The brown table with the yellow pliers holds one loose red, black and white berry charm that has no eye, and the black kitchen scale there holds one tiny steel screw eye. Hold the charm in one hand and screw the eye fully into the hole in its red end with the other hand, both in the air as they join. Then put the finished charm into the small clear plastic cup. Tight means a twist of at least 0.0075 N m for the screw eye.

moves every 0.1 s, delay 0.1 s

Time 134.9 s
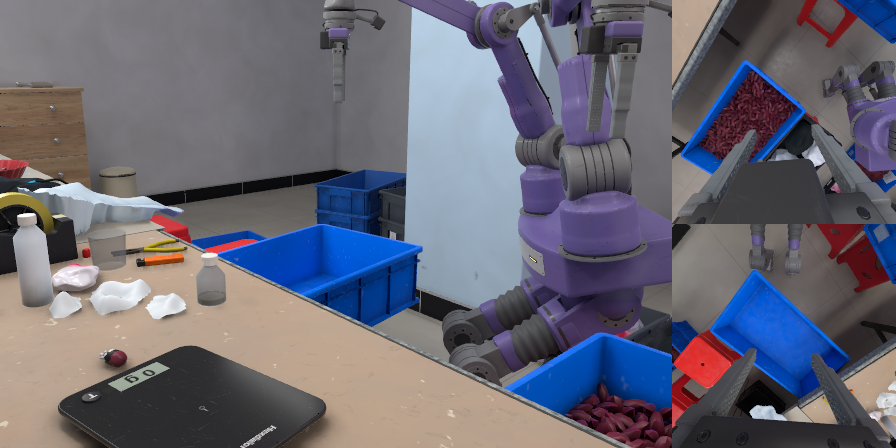C515 R503519574500600500492500400080e594477615 L595524457500600500508500600080e617468559

hold
R500498500 L500498500
R500492500e500492500 L500492500e501492500
R500484500e501483500 L500485500e502483500
R500478500e501478500 L499479500e502479500
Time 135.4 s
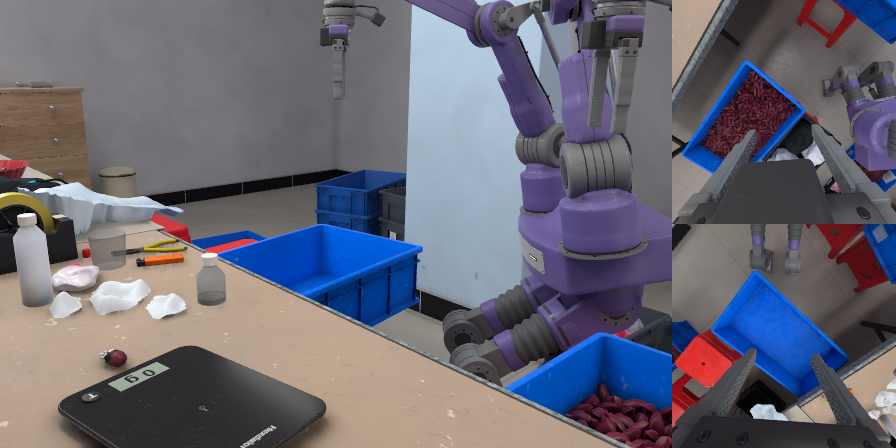C515 R503514574500600500492500400080e594474615 L595519457500600500508500600080e617464558

R499475500e499480499 L499475500e501479499
R500475500e499480499 L500475500e501480500
R500477500e500480500 L500477500e500480500
R500480500e501479501 L500480500e500480500
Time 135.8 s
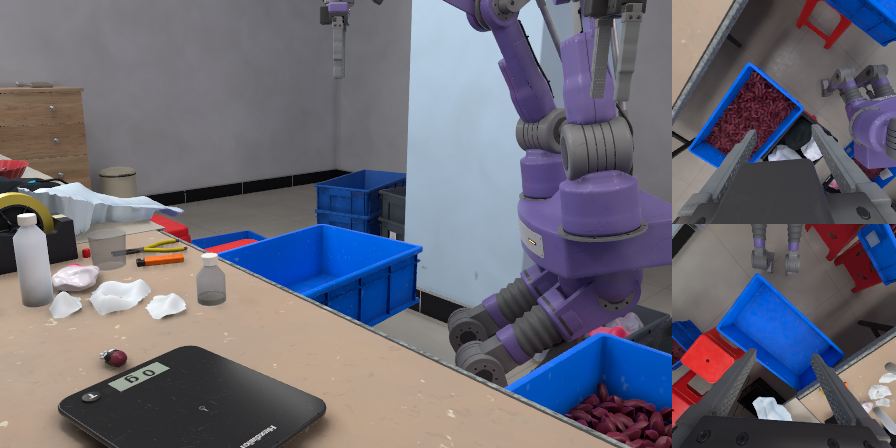C515 R503504574500600500492500400080e593465615 L595509457500600500508500600080e618455558

R499480500e501478501 L500480500e500480500
R499479500e501477501 L499479500e499480500
R500479500e501476502 L500479500e499479500
R500482500e503474503 L500481500e499479501
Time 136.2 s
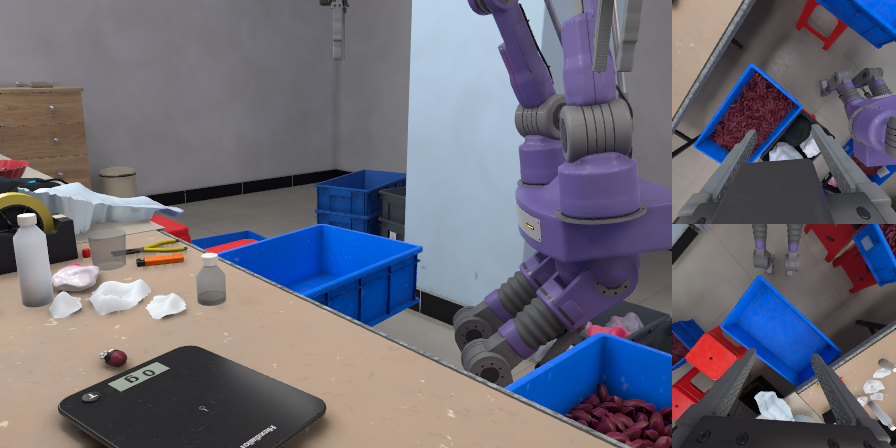C515 R503495574500600500492500400080e593455615 L595500457500600500508500600080e617446558

R500487500e505473504 L500486500e498478501
R501495500e504482503 L501494500e499487501
hold
hold
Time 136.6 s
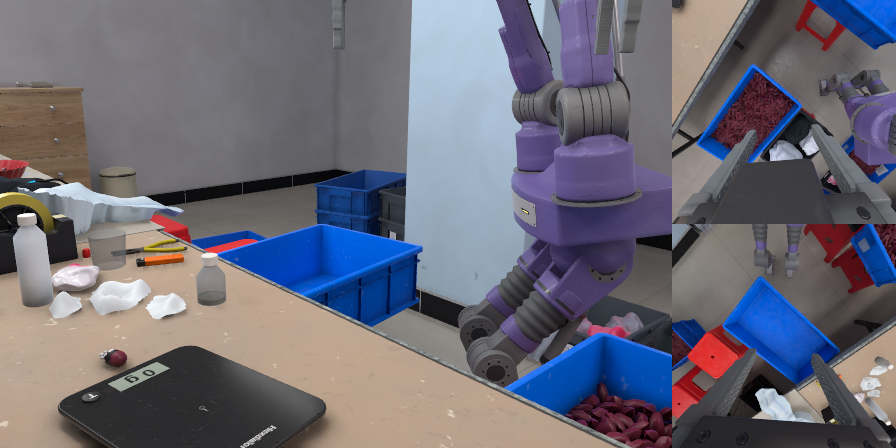C515 R503492574500600500492500400080e595447616 L595497457500600500508500600080e617440559

hold
hold
L491501498499498500500
L483504495497497500500
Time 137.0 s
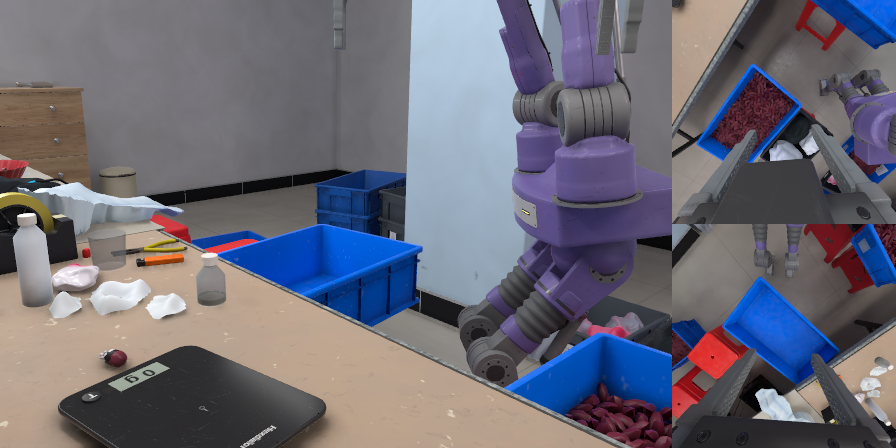C515 R503492574500600500492500400080e595448616 L593497457500600499507501600080e617440558

L473508491495495500500
L463511487493492500500
L452515484491489500500
L444517482490488500500
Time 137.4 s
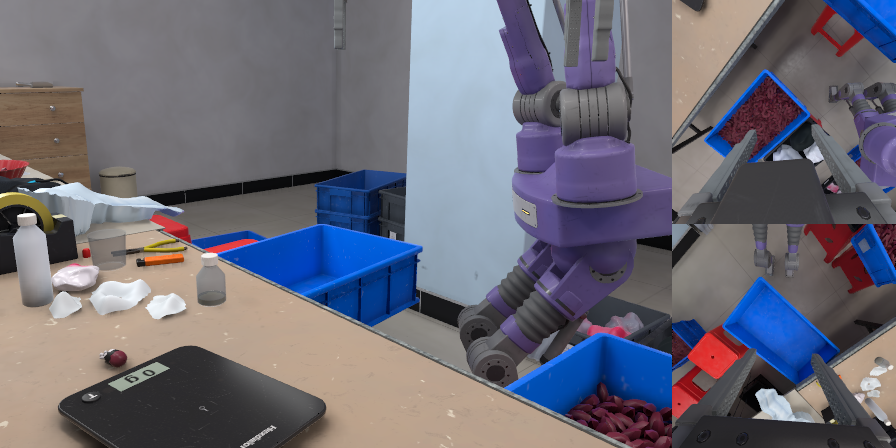C515 R503492574500600500492500400080e595448616 L575503450502599487493513599080e619439554

L441518482490488502500
L442519481490488504500
L442520481489489505500
L442520482489490506489
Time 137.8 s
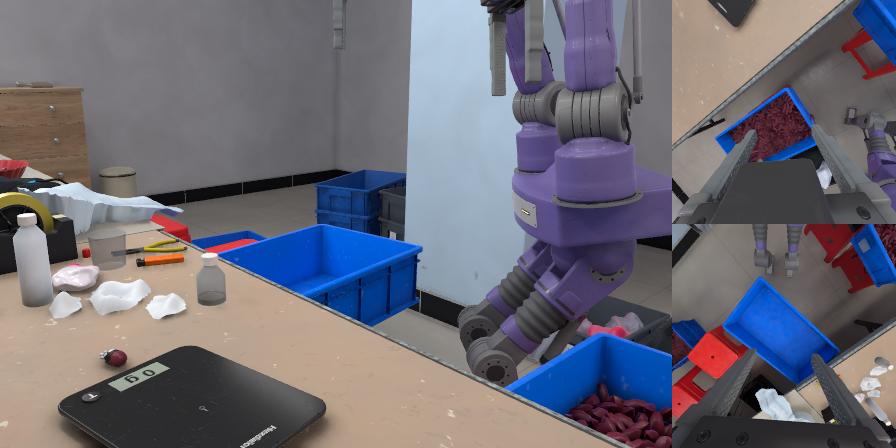C515 R503492574500600500492500400080e595447616 L549512442500596472475527593080e614438542

L442521482490490507500
L443522481491490508480
L443523482491491509500
L443523482491492510500
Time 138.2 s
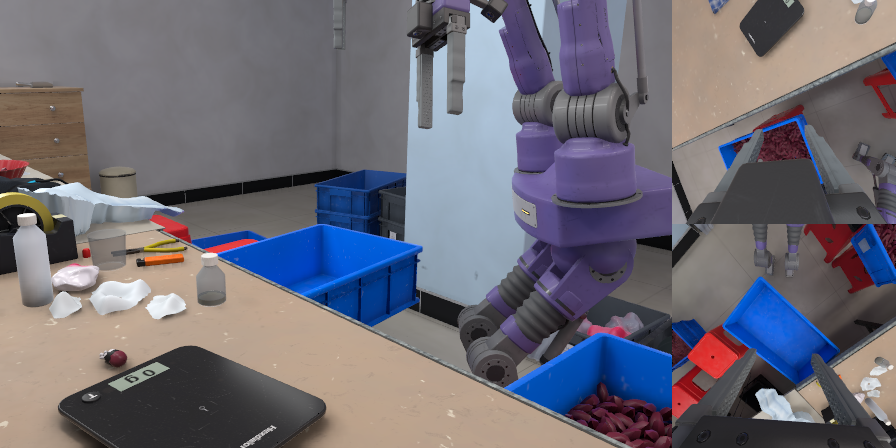C515 R503492574500600500492500400080e595447616 L523522435494591458458536583060e603441531

L443524483492493511500
L443525483493493512500
L444525483493493513500
L444526483494494513497
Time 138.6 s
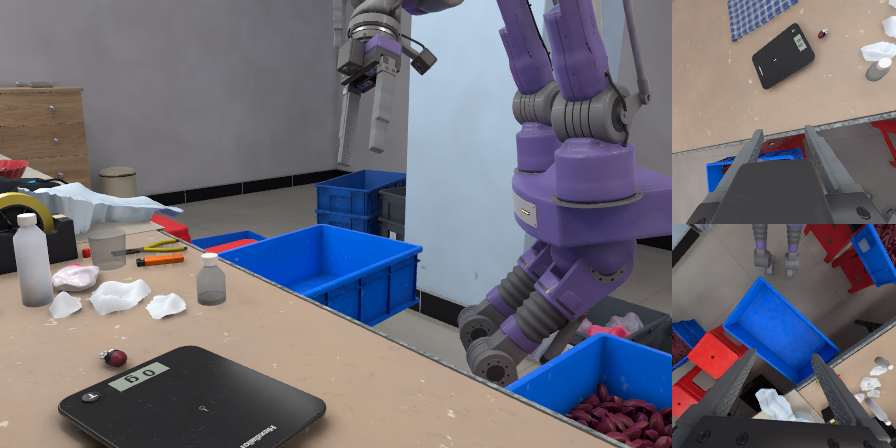C515 R503492574500600500492500400080e595448616 L501531428485585449445536575060e588448521

L444526484495495514497
L444527483496496515497
L445528484497496515500
L445528484497496515500
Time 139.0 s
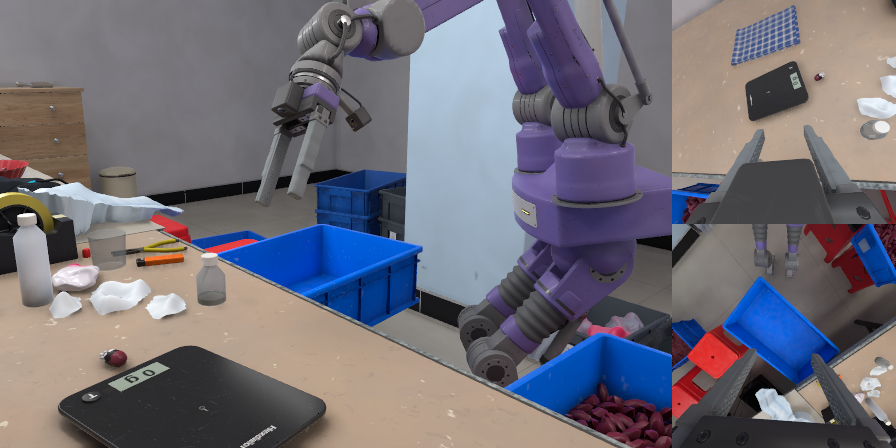C515 R503491574500600500492500400080e595448616 L476543421472577442432527569057e574461513

L445529485498497516500
L446530484500498516497
L448530484500499516500
L452530485500499514494
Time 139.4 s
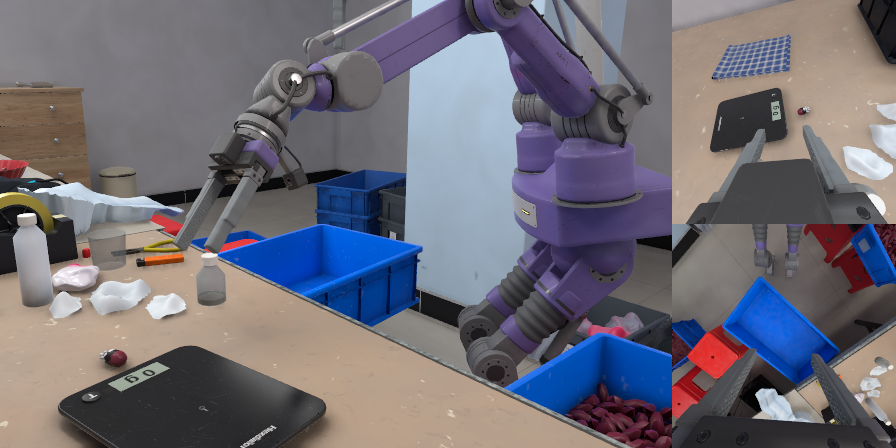C515 R503491574500600500492500400080e595447616 L449558414455566440425508565048e561480505

L460529485500500511500
L468528485500500508500
L478526486500500505500
L486522488
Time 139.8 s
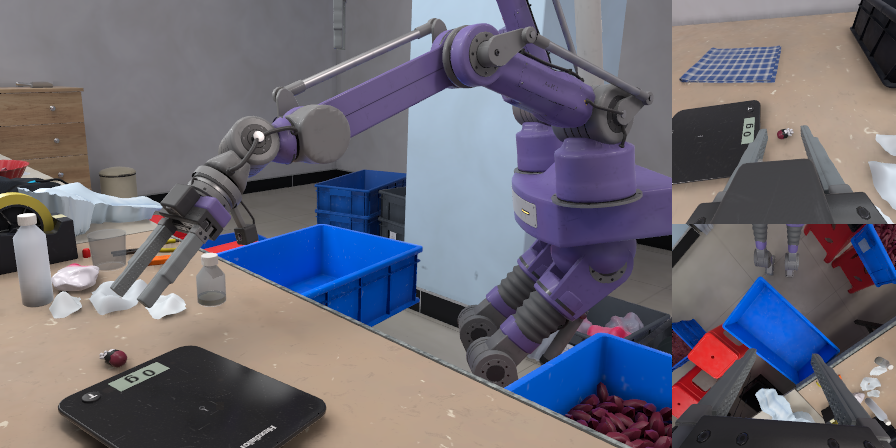C515 R503492574500600500492500400080e595448616 L437569409449562440424501565048e553502499

L493515491
L496509495
L498505498
hold
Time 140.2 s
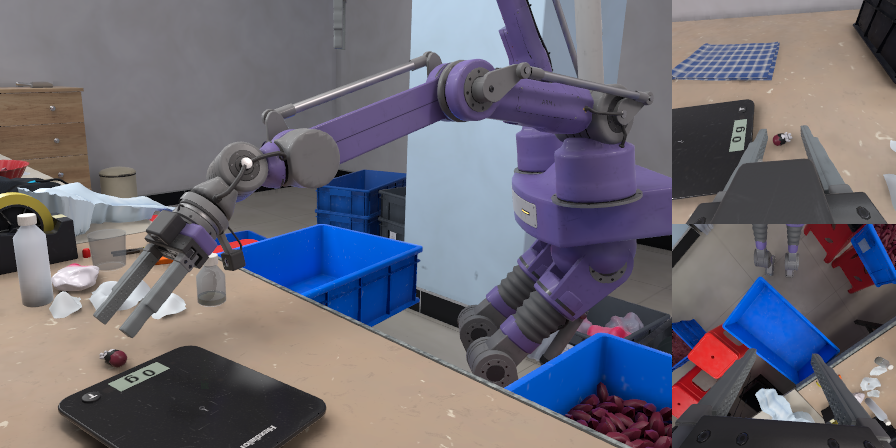C515 R503491574500600500492500400080e595448616 L435574406449562440424500565048e552511497

hold
hold
L500503498499500501500
L500506496499501502500
L499510495498501502500
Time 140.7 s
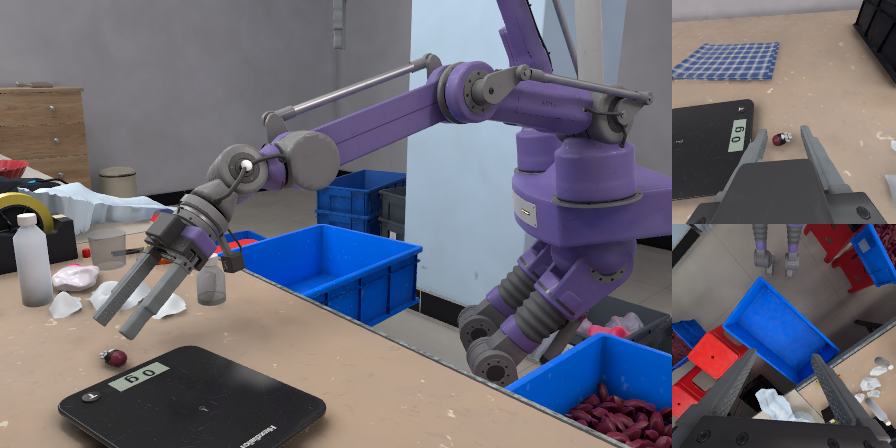C515 R503491574500600500492500400080e595448616 L434575406448561440424500565048e552512497

L499513495497501502500
L499513497
L500511498
L500509499
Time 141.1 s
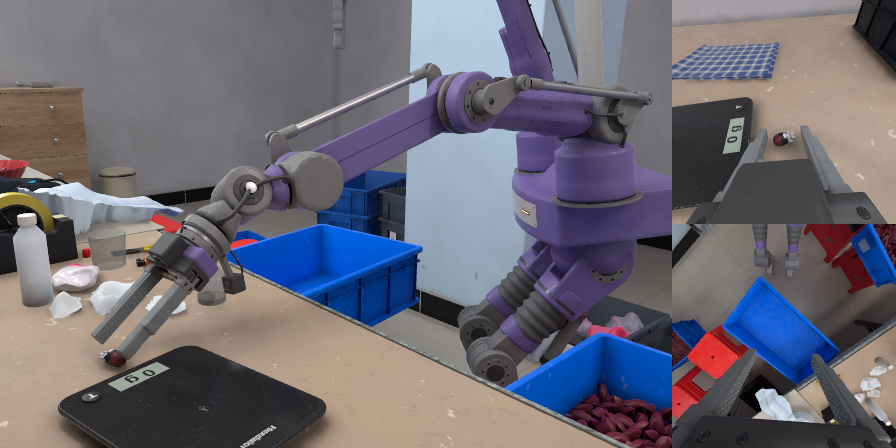C515 R503491574500600500492500400080e595448616 L434580404446558439425500566048e552517496

L500506500
L500503500
hold
hold
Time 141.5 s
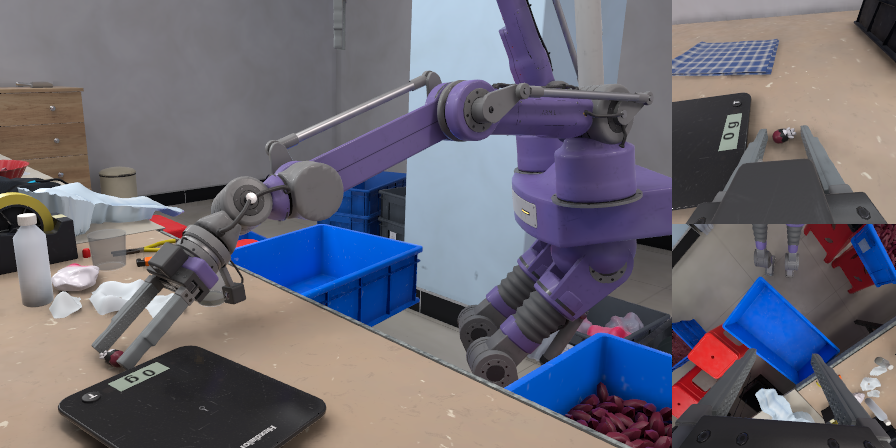C515 R503491574500600500492500400080e595448616 L434583404446558439425500566048e552519496

L500500500500500500493
hold
hold
hold
L500500500500500500491
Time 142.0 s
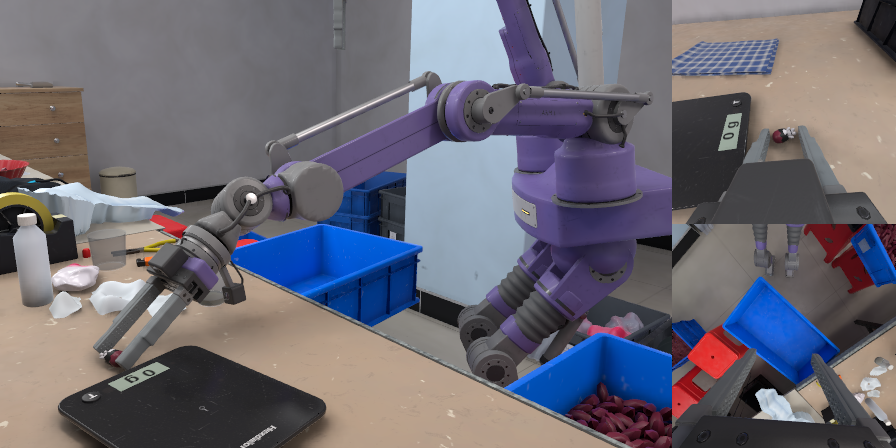C515 R503491574500600500492500400080e595448616 L434583404446558439425500566041e552519496

hold
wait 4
L500499500
L501496501
L502492502
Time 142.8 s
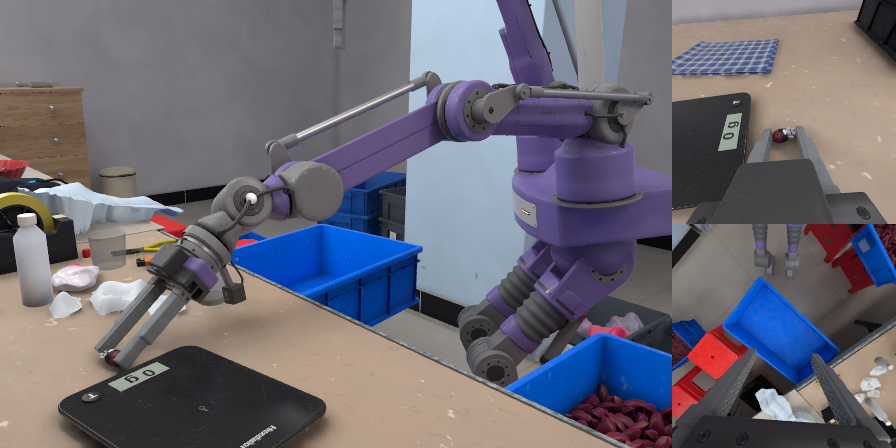C515 R503491574500600500492500400080e595448616 L434582404446558439425500566034e552518496

L502488503
L502485503
L502487503
L502491502
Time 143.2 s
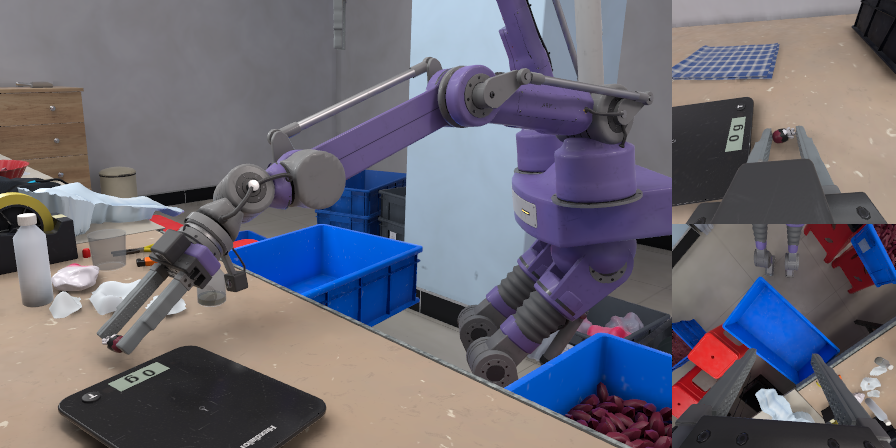C515 R503491574500600500492500400080e595448616 L435577405446558439425500566034e553510497

L501495501
hold
hold
hold
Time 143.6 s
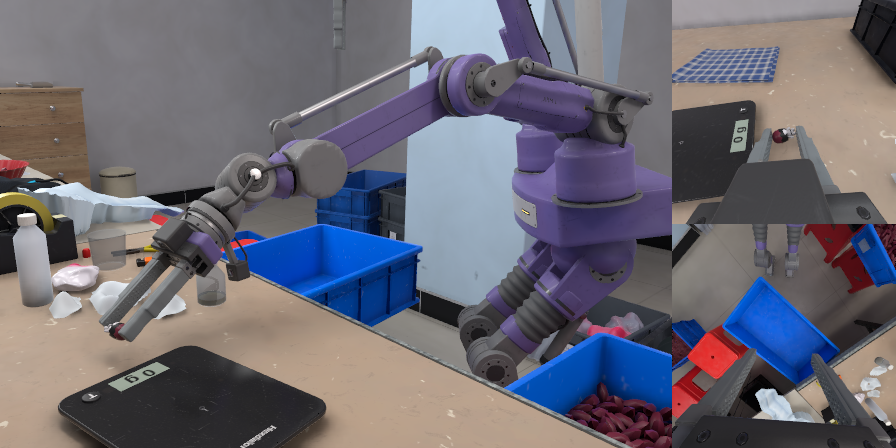C515 R503491574500600500492500400080e595448616 L436575406446558439425500566034e553509497

R498503498497500500470 L501495501
R495507496494500499460 L503488503
R492512494489501498460 L505479509501500500500
R488517492485502497468 L506473517503499500500
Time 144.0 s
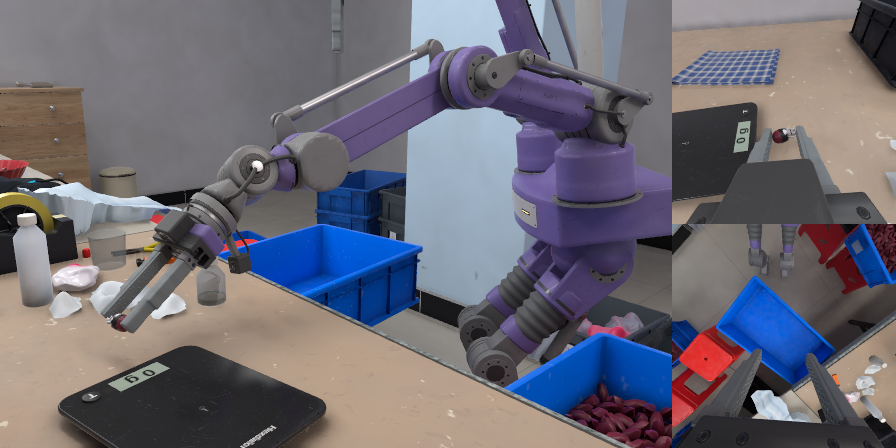C515 R500496572502599488491488401042e594448617 L437568408446558440425499566034e554502499

R485521489481502497500 L508470529507498499500
R482523487477502497500 L509470539511497498500
R481523487476503498500 L510473549514497498500
R481523487476504499500 L510477557517496497500
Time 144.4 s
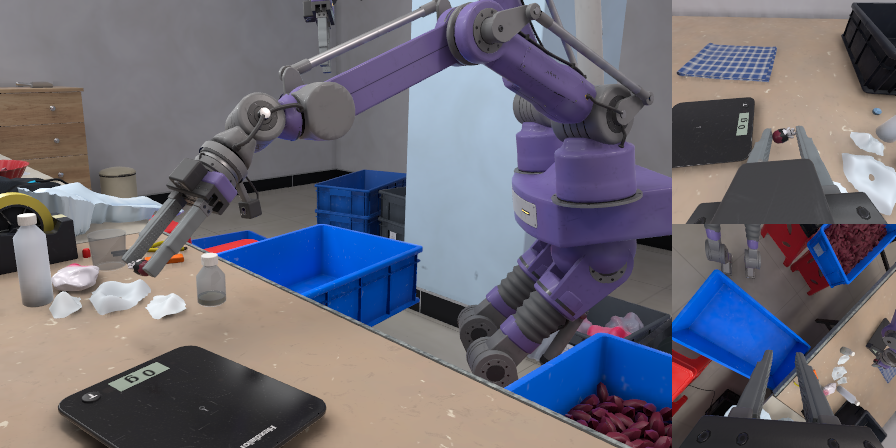C515 R493504567505591460487460409032e591449620 L441557424449568447423491563034e558483507

R481523487477505500500 L511480560518496496500
R480522487477505501500 L511482562518496495500
R480522487477506502500 L511483562518496495500
R480521488477507502500 L510483563518496494500
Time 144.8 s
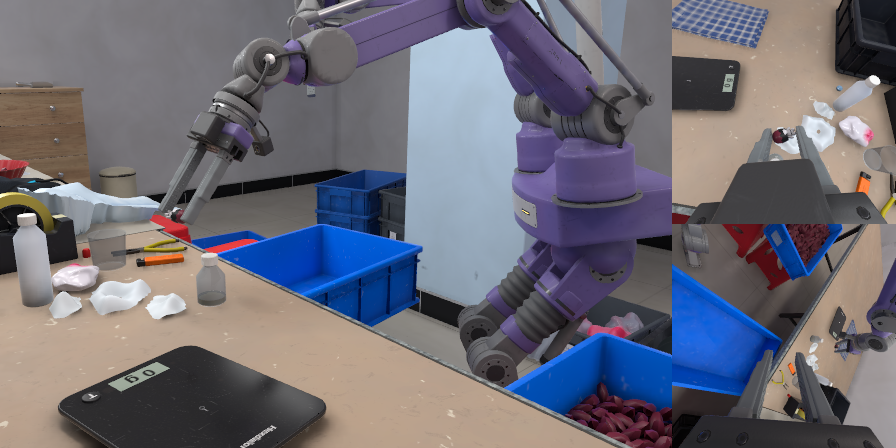C515 R485515561499572430481431430032e587452623 L446549451457583464418481554034e563470516

R479521489478507503500 L511484564518497493500
R479521490478508503500 L512485565518497493500
R479521490478509504500 L511487565518498492500
R479520491479510504500 L511488565518499491500
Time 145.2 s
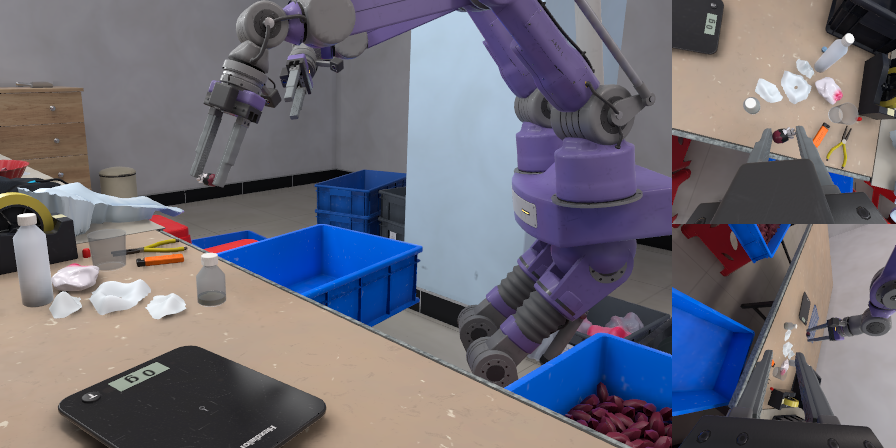C515 R475524556486544411479411459032e579457624 L452542479468594486413477545034e567463523

R481518492482509504500 L512489565518499490500
R485515493485508504500 L512490566518499489500
R489510496489506503500 L513491567517499489500
R493506498493504501500 L513492566516500488500
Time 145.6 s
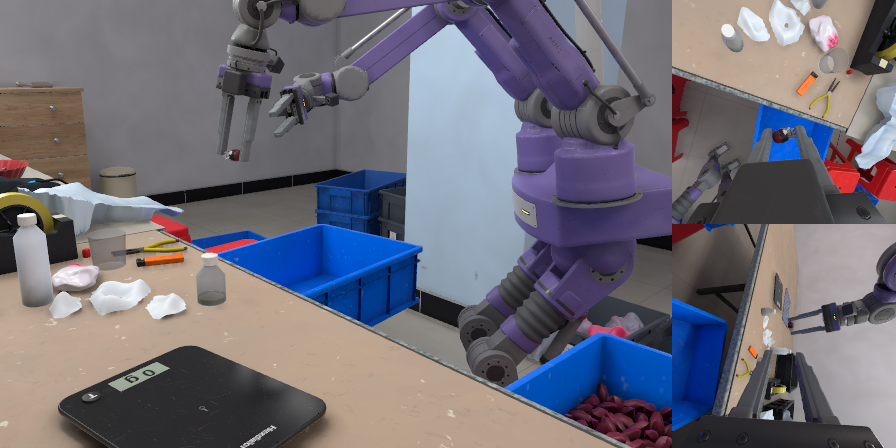C515 R468530554473521406481403484032e571464623 L457537508483598510409481537034e568462528

R497503499 L513493566516501488500
L512494565516501488500
L511495559514502488500
L510496550512502489500
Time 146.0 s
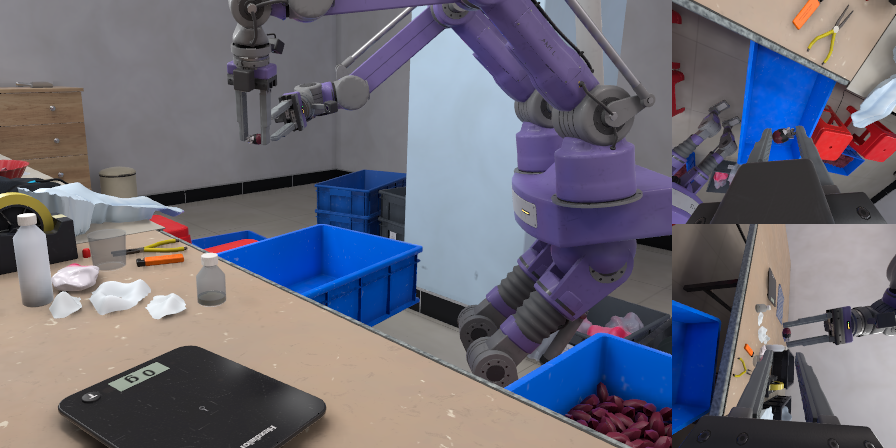C515 R468531553472519406480403487032e570465623 L464534539503594534407490536034e565464532

L507498536509501492500
L504499523506501495500
L502500510
L500500503
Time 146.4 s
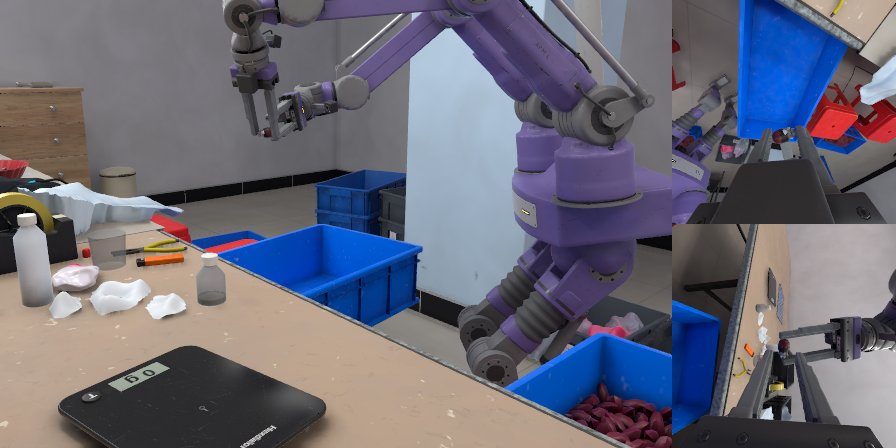C515 R468531554472519406480403486032e570465623 L466534547510591540407494536034e562466534

hold
hold
R499501496
R498502491
R496503487
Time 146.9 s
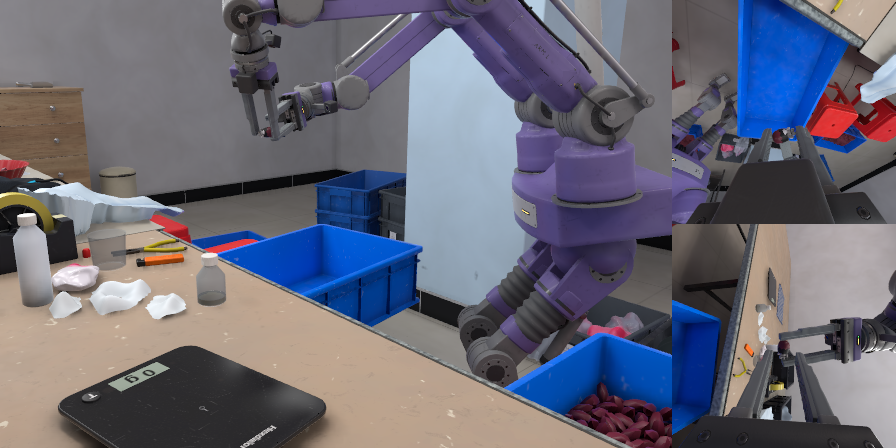C515 R467531552472519406480403486032e570466622 L465534547510591540407494536034e562466534

R496504485
R497503487
R498502490
R499501495
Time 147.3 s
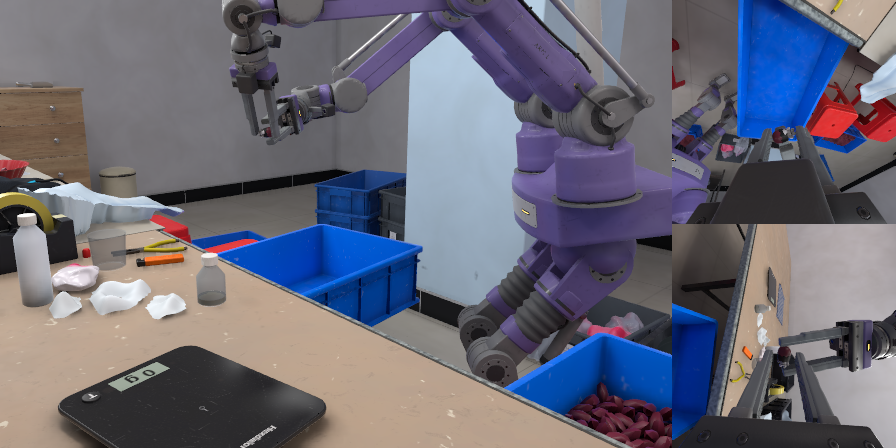C515 R466533546472519406480403486032e568467620 L465534547510591540407494536034e562466534

hold
hold
R500500500500500500491
hold
hold
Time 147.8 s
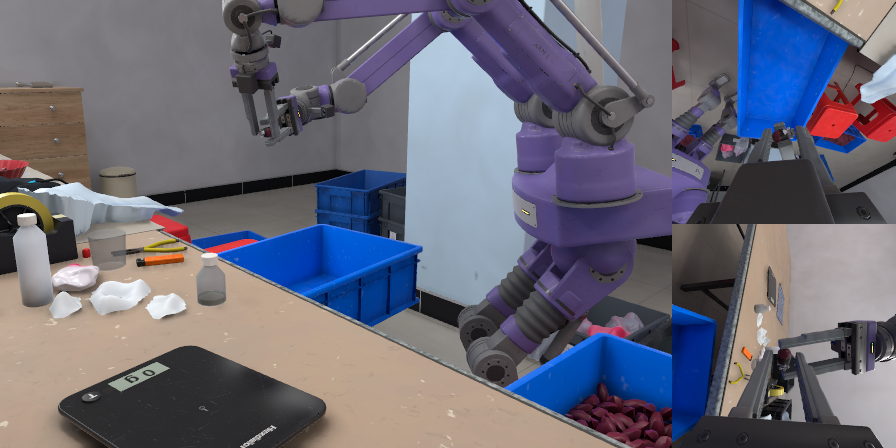C515 R466533546472519406480403486026e568468620 L465534547510591540407494536034e562466534

hold
R500500500500500500489
hold
hold
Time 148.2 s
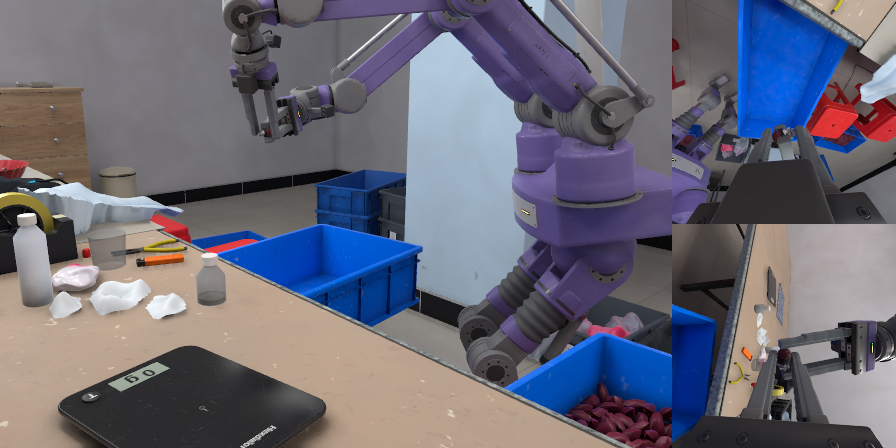C515 R466533546472519406480403486019e568468620 L465534547509591540407494536034e562466534

hold
hold
R500500500500500501490
hold
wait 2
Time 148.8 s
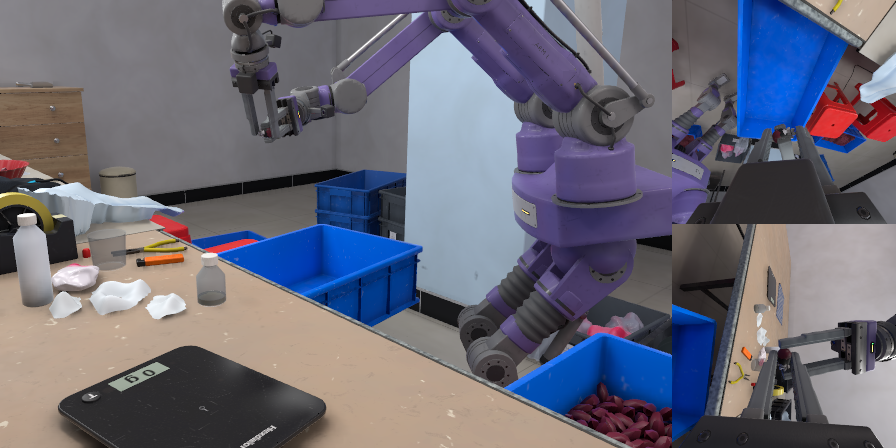C515 R466533546472519406481403487018e568468620 L465534547509591540407493536034e562466534

hold
L500500500500500500512
hold
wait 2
L500498499
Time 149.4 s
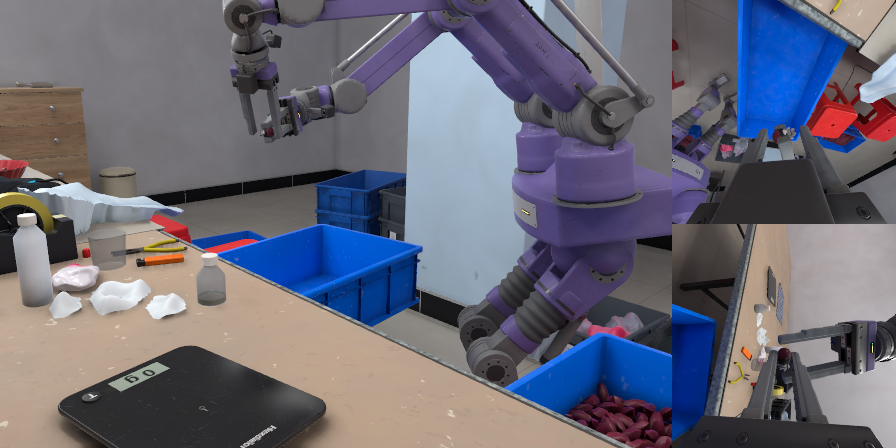C515 R466533546472519406481403486018e568468620 L465534547509591540407493536046e562466534

L500495498
L499490493
L499485487499500501500
L498484477498500503500
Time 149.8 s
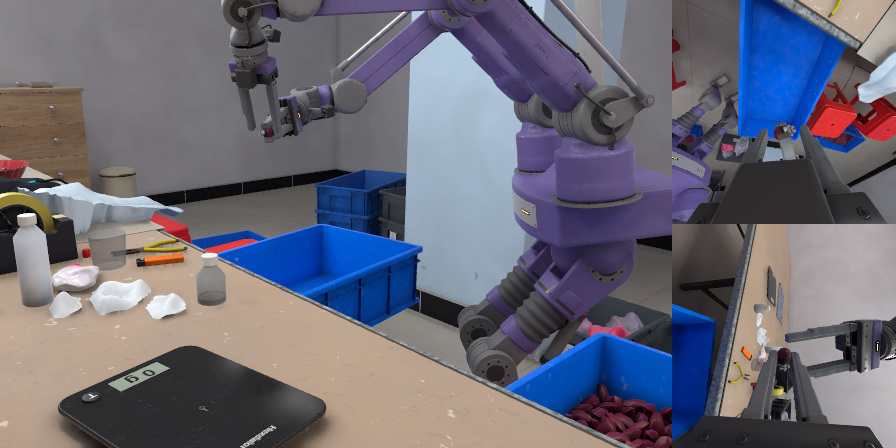C515 R466533546472519406481403486018e568468620 L465529543508592539407493536046e562466533

L499486465497500505500
L500493453496500508500
L500501444495500511500
L501506439493501512500
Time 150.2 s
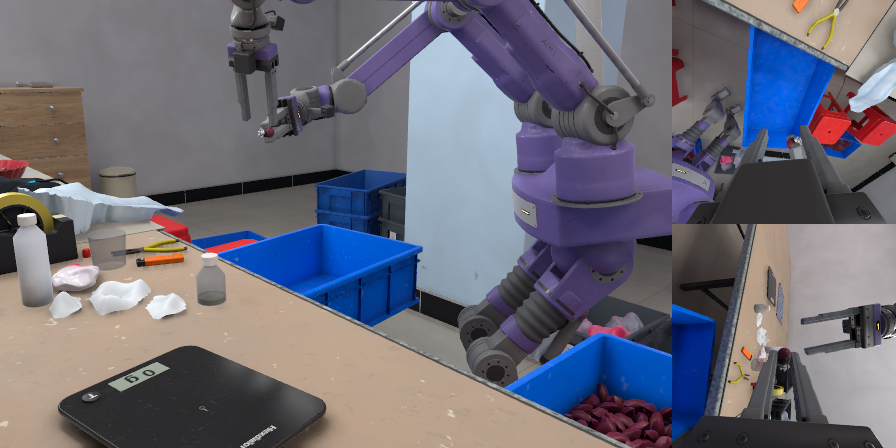C515 R466533546472519406481403486018e568468620 L465526525498594535408484537046e567462528

L501508438492501512500
L501510437491501511500
L501511437490501511500
L501511437490501510492
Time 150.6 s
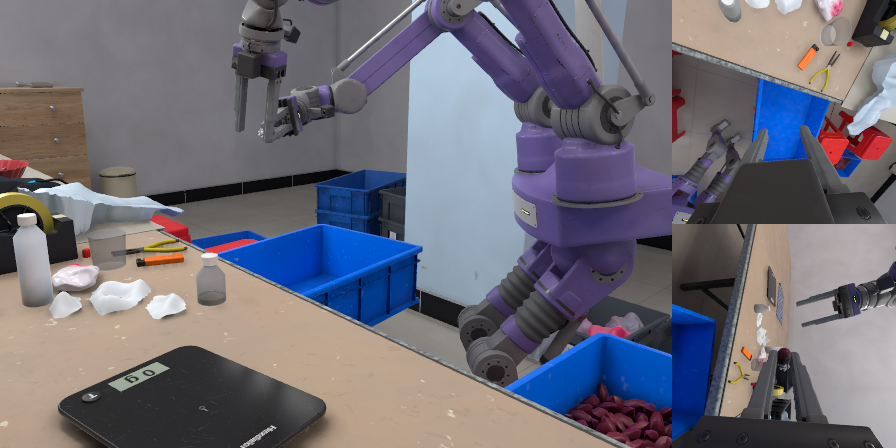C515 R466533546472519406481403486018e568468620 L465530497482596522413474541046e572459523

L502511437489501510500
L502512436488501509485
L502512437488502508500
L502512437488502508497
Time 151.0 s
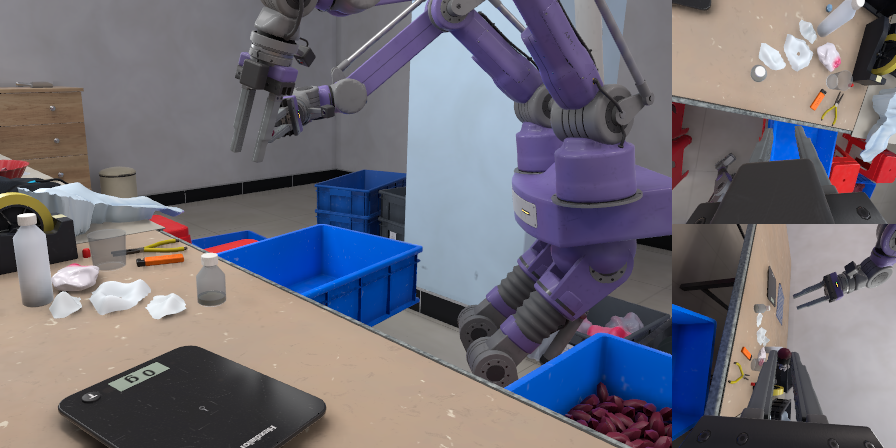C515 R466533546472519406481403486018e568468620 L466536469469595507418469548031e573460516

L502513437487502508500
L502514437486501507500
L503514437486501506500
L503515437486502505500
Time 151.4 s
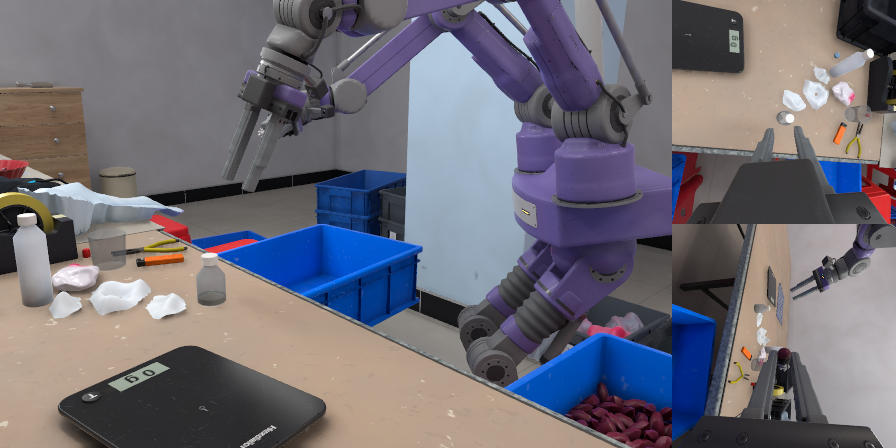C515 R466533546472519406481403486018e568468620 L466542441458590490423471556028e573463509

L503515437485502504500
L503515437485501504500
L503516438485501503500
L503517438485501502500
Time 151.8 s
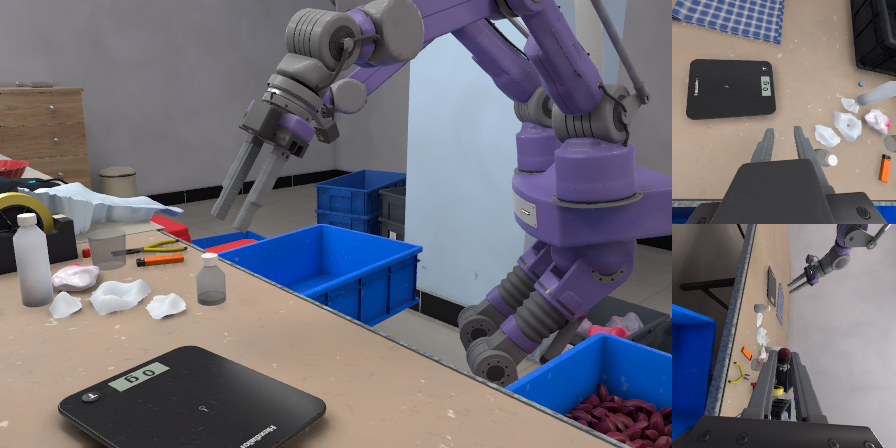C515 R466533546472519406481403486018e568468620 L468548413453584472426480564028e571472499

L503517438485501502500
L503517440485501501496
L503518443485501501500
L500520451487501500492
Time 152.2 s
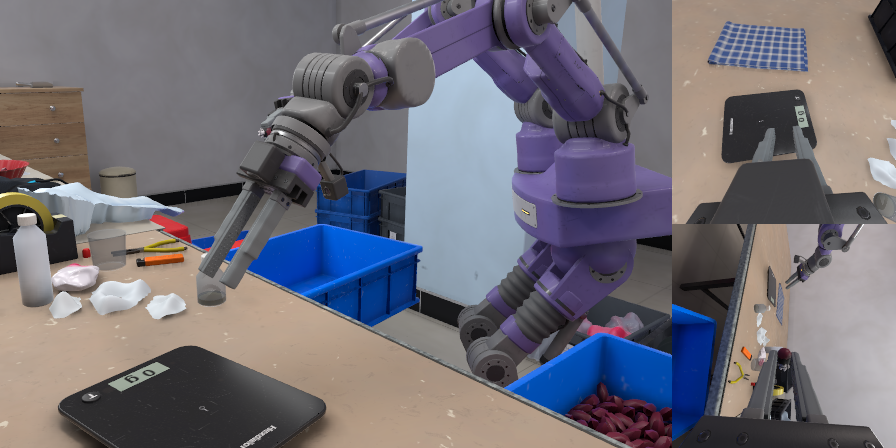C515 R466533546472519406481403486018e568468620 L469556386451574455427493569024e569486488

L497523461491500500500
L494524472494500500500
L493522482
L494518490
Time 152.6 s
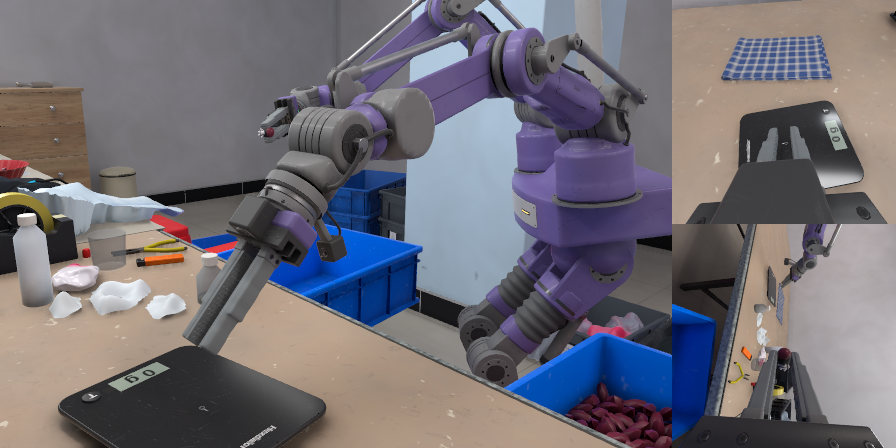C515 R466533546472519406481403486018e568468620 L467566373451570448428500569017e567504481

L495513495
L497508498
hold
hold
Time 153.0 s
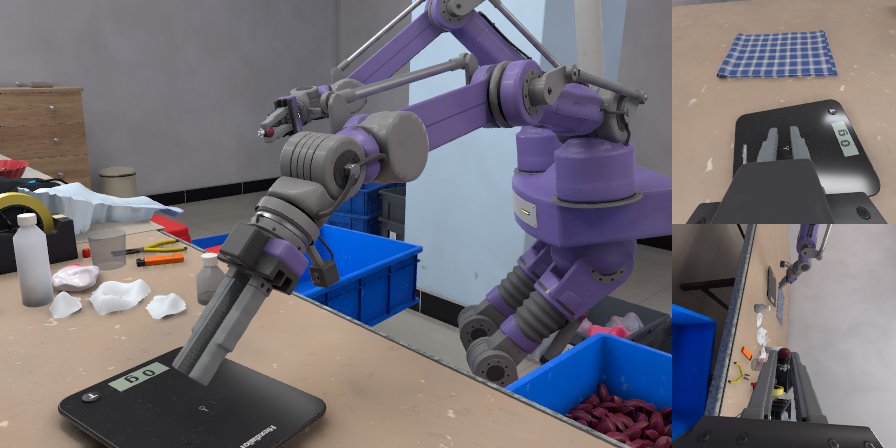C515 R466533546472519406481403486018e568468620 L465570371451570448428500569017e566512479

hold
L500504500500500500490
L500509500500500500482
L500514500
L500516500
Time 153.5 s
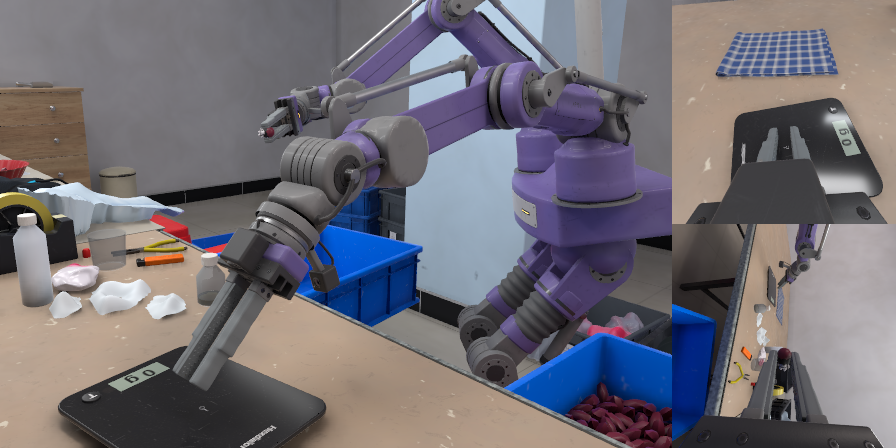C515 R466533546472519406481403486018e568468620 L465573371451570448428500569009e566513479

L500514500
L500511500
L500508500
L500505500
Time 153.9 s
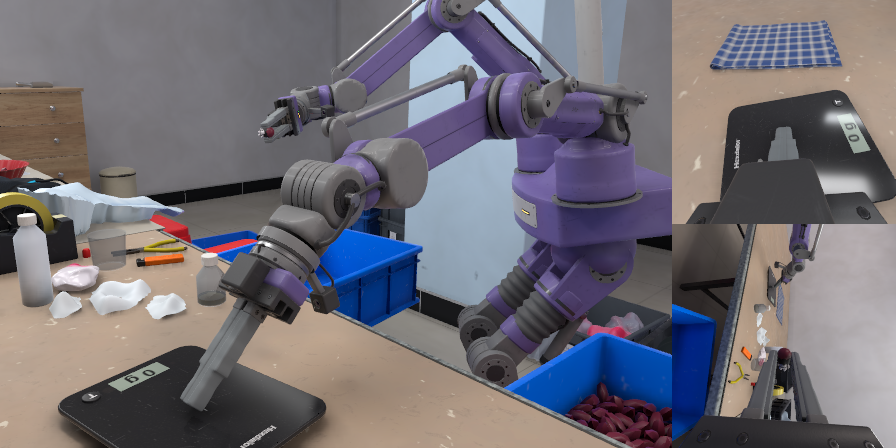C515 R466533546472519406481403486018e568468620 L465579371451570448428500569000e566517479

hold
hold
hold
L500502501
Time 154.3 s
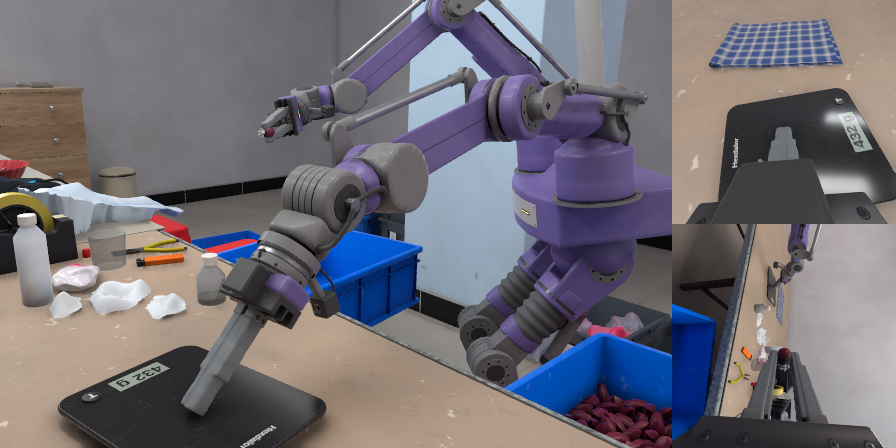C515 R466533546472519406481403486018e568468620 L465579371450569448428500569000e566517479

L502501502
L504501504500498500500
L506501506500494500500
L506501507500490500500
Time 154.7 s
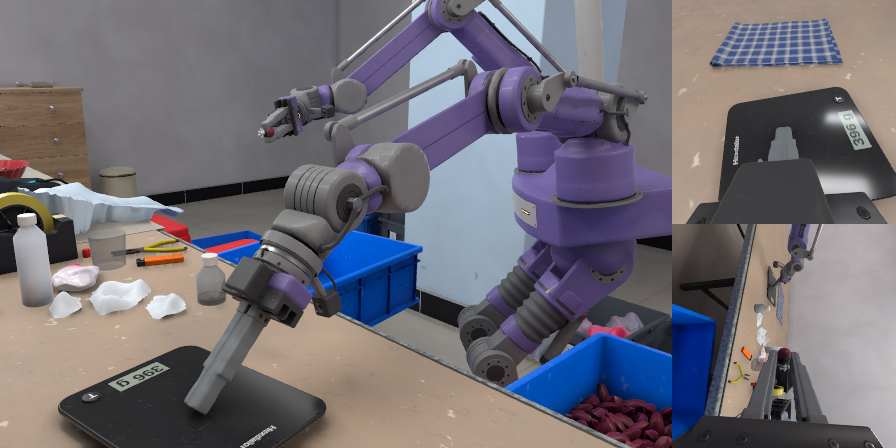C515 R466533546472519406481403486018e568468620 L467579372451569447426500567000e565510480

L506501507500486500500
L506501507500484500500
L505501508501483499500
L505501508501483499500
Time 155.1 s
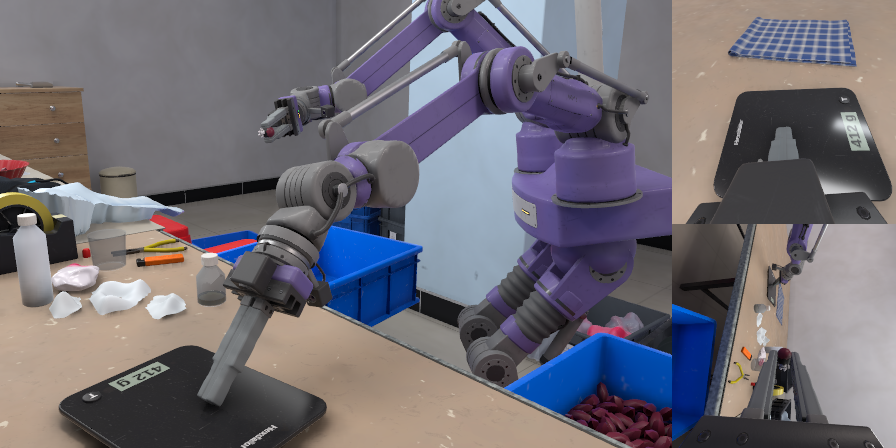C515 R466533546472519406481403486018e568468620 L469579376463569438414500551000e562506485

L505501508500483500500
L504501509500483500500
L503500509500484500500
L503499506500486499500
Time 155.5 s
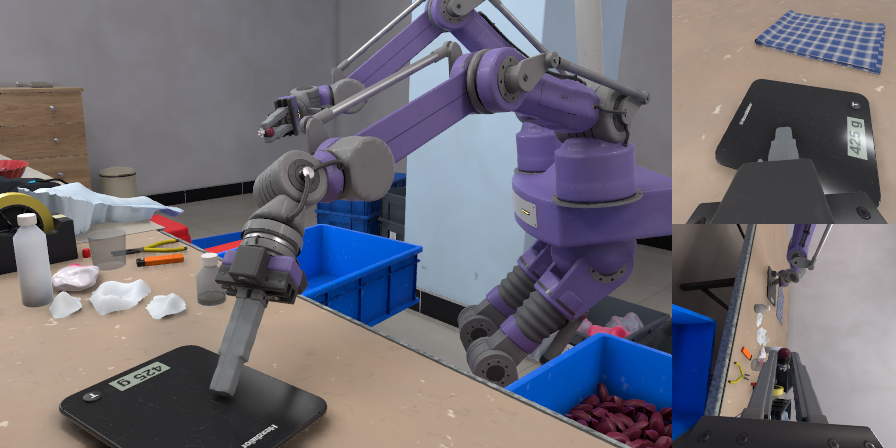C515 R466533546472519406481403486018e568468620 L471579380480570431404499527000e559508488

L502498505500490499510
L500496503501503499508
L498495500504516498511
L498496500506526496500
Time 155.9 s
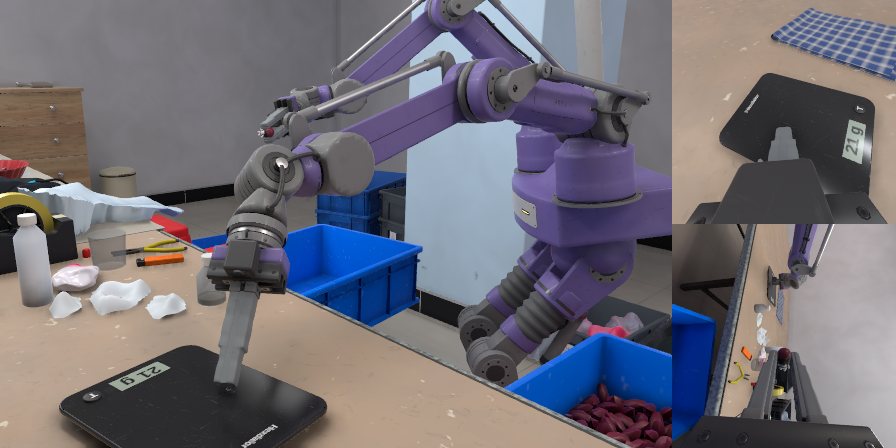C515 R466533546472519406481403486018e568468620 L472578381484571431403501523009e559506488

L497498501507532495509
L497498502508534496500
L497497503508534496500
L498497503506530497500
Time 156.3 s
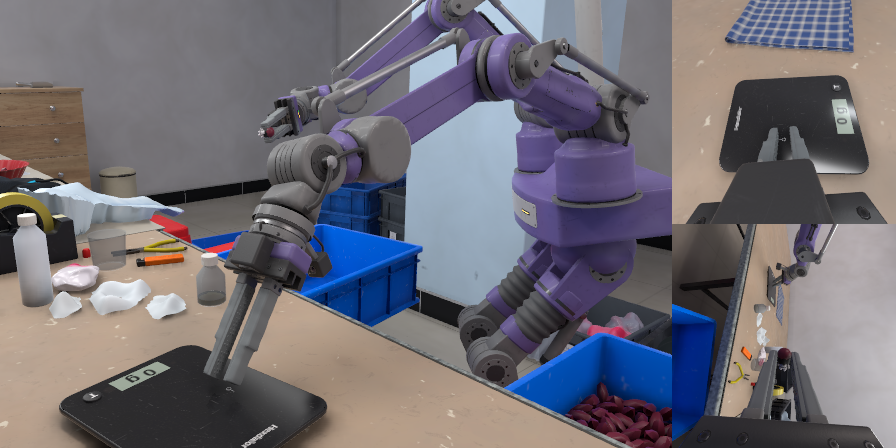C515 R466533546472519406481403486018e568468620 L470576382462579452424502565016e565502483

L498498502505523498500
L499499502503513499500
hold
hold
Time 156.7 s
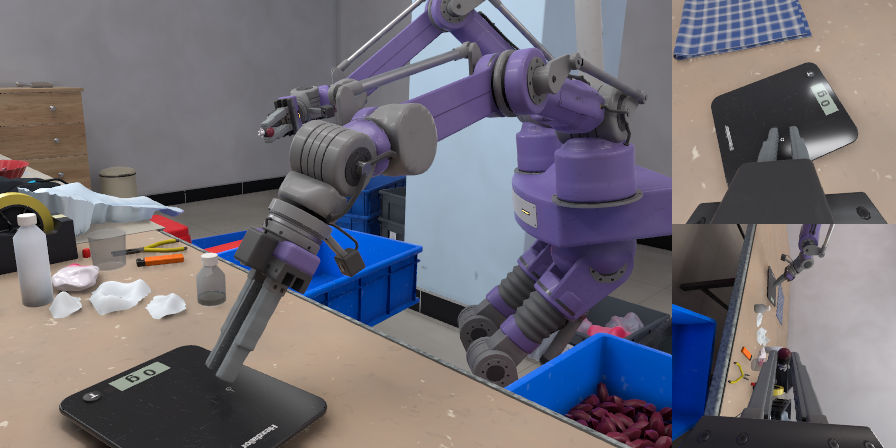C515 R466533546472519406481403486018e568468620 L470576383453583469445500584016e567507479

hold
L500502499499505501500
L500504498499511503500
L500505498498513504500
